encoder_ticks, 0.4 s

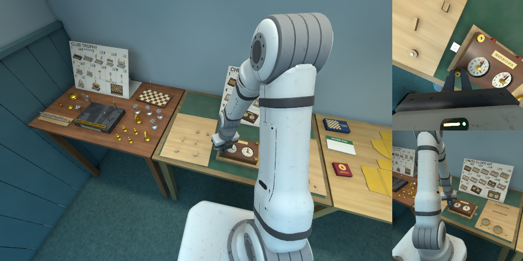R joints -19 32 129 0 19 168, 437 132 65, 0 0 -100, 52 -85 0, 14. Torso joints 520. Base. Camera -3 166 764, 60 13 -79, 21 -98 0
1828,2417,3515,2046,2262,3960,14,520,0,0,2048

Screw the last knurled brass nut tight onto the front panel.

1828,2417,3515,2045,2262,3888,29,520,0,0,2048
